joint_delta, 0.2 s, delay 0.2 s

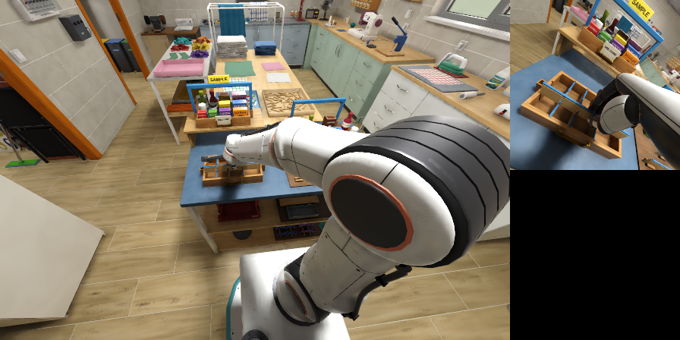R joints -24 -1 131 -62 21 70, 559 182 92, 10 3 -99, 100 -1 10, 0, tips 21 57 176, 32 77 178, 9 77 177, -15 61 80, -31 60 73. Torso joints 484. Base. Camera 18 148 686, 64 -7 -76, -11 -99 0

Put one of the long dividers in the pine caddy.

R499505501477499523500t504537483i496479491m498481490r500501500l501500500 B500500500
